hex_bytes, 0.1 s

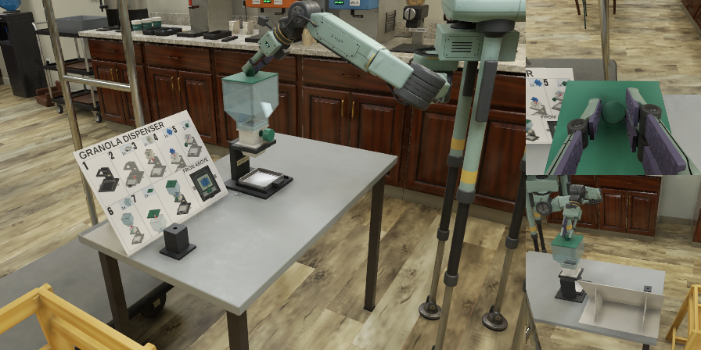R -46 287 1422, -63 64 45, 58 -1 82, 28. Base. Camera 686, -2 42 91, 100 4 0

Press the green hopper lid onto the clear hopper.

800800800800800800A62800800800
